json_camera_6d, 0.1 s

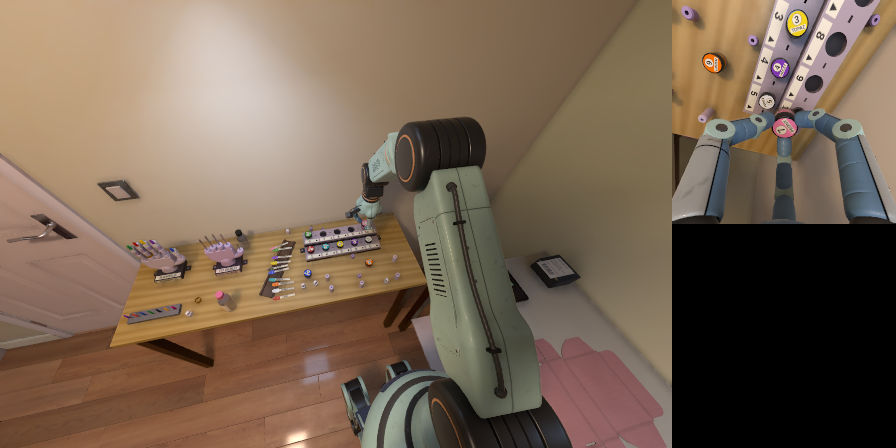R 116 -6 896, -1 57 82, -8 -82 57, 24, tips 0 -20 146, 19 11 146, -16 10 146. Base. Camera 1506, 0 -63 -77
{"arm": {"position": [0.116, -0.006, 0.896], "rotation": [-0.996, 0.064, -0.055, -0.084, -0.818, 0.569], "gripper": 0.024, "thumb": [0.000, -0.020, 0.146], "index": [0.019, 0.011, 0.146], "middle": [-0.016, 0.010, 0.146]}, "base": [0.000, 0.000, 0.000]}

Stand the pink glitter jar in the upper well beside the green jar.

{"arm": {"position": [0.069, -0.012, 0.902], "rotation": [-0.992, 0.095, -0.087, -0.127, -0.827, 0.548], "gripper": 0.010, "thumb": [0.000, -0.012, 0.143], "index": [0.009, 0.005, 0.142], "middle": [-0.006, 0.003, 0.142]}, "base": [0.000, 0.000, 0.000]}
